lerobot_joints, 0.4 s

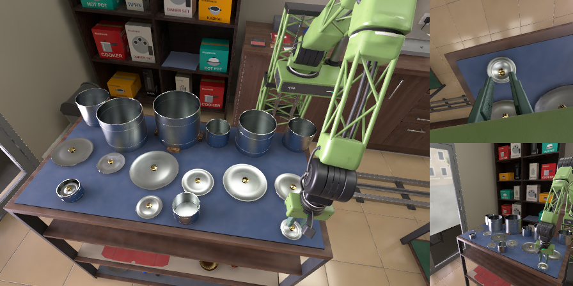R joints 10 50 96 0 34 -10, 901 -152 951, 0 0 -100, 0 -100 0, 29. Torso joints 755. Base. Camera 1219 -414 1610, -69 -1 -72, -8 99 6
{"j1.pos": 10.2, "j2.pos": 49.7, "j3.pos": 95.9, "j4.pos": 0.1, "j5.pos": 34.3, "j6.pos": -10.3, "grip.pos": 28, "t1.pos": 755.2, "forward.pos": 0.0, "left.pos": 0.0, "turn_left.pos": 0.0}

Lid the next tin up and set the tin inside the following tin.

{"j1.pos": 10.2, "j2.pos": 50.2, "j3.pos": 96.0, "j4.pos": 0.1, "j5.pos": 33.8, "j6.pos": -10.3, "grip.pos": 28, "t1.pos": 755.1, "forward.pos": 0.0, "left.pos": -0.2, "turn_left.pos": 0.0}
